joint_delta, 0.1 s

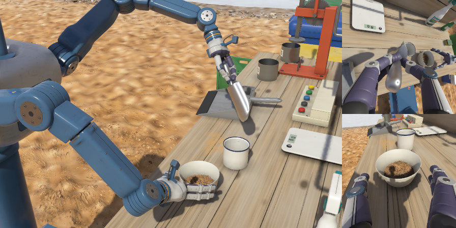R joints 109 -9 65 85 -63 -42, 671 62 63, 12 90 -42, 99 -13 0, 126, tips 0 -76 146, 12 74 147, -12 74 147. L joints 153 47 75 -1 -48 56, 652 445 238, 55 -40 -73, -15 -91 38, 1, tips 0 10 144, 12 -4 145, -12 -11 146. Torso joints 723. Camera 1032 -728 768, -41 78 -48, 89 45 -3

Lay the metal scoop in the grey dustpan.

R537526537477484499500t500500500i500501500m500500500 L537526486355508620499t500491496i500498501m500518491
